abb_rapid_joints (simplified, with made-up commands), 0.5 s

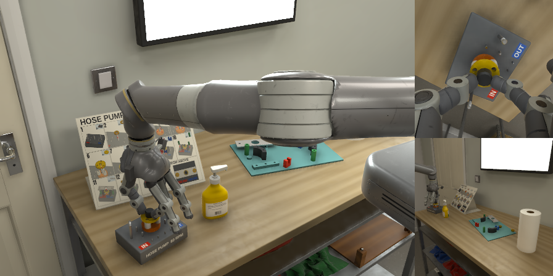R joints -89 80 -71 79 51 87 129, 465 512 935, 0 1 -100, -78 -63 0, 16, tips 0 -20 175, 30 95 176, 0 19 177, -30 95 176. Torso joints 875. Base. Camera -307 716 1535, 80 -38 -46, -44 -90 -1
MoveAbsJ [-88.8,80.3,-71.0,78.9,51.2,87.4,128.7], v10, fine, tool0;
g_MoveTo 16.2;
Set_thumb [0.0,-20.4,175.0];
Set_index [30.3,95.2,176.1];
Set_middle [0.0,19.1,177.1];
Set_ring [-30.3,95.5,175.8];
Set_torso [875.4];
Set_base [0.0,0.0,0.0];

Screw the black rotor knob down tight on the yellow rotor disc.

MoveAbsJ [-88.9,80.4,-71.0,79.0,51.1,87.1,129.0], v10, fine, tool0;
g_MoveTo 5.9;
Set_thumb [0.0,-21.1,175.0];
Set_index [30.3,95.8,176.2];
Set_middle [0.0,18.1,177.1];
Set_ring [-30.3,95.8,175.7];
